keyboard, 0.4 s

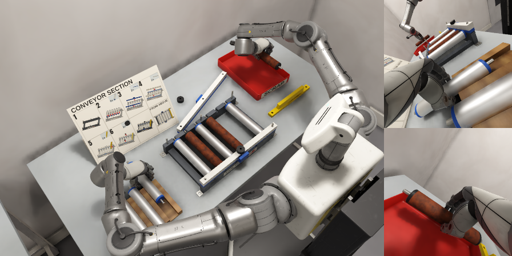R 323 1209 1317, 26 94 22, 72 -34 61, 33, tips 14 25 134, 25 74 135, 7 74 135, -11 75 131. L -236 1273 636, 12 99 4, -76 12 -64, 34, tips 14 -24 134, 24 -74 135, 6 -74 135, -12 -74 132. Base. Camera 1303, -2 82 58, 100 3 0

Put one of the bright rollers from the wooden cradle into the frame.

R> x15 L> a1 r27 x16 thumb 1 -7 -4 index 0 5 -3 middle 0 4 -1 ring 0 2 0
